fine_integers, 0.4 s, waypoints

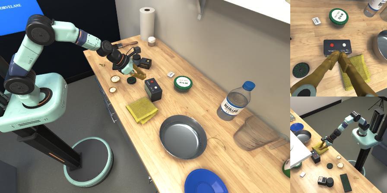R 533 13 1059, 67 -11 -74, -16 -99 0, 0. Camera 401 -489 1537, 17 61 -78, 96 -28 0
53291,1336,105912,28644,-2274,11193,0

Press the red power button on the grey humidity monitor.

57570,2754,103833,28648,-2258,11187,25
